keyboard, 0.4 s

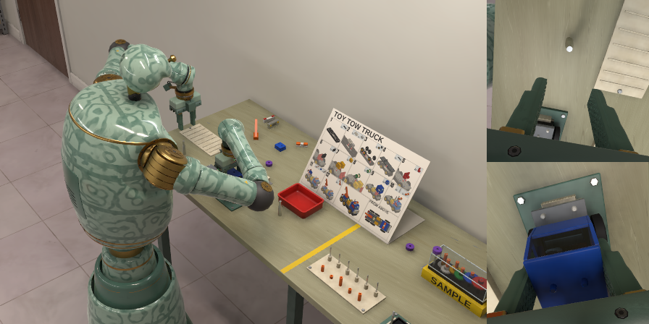R -44 1338 1748, 0 100 -1, -78 -1 -62, 55. L -216 1260 1997, 0 100 0, 78 0 63, 44. Base. Camera 1410, 0 58 81, 100 0 0

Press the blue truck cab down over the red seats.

R> f12 x10
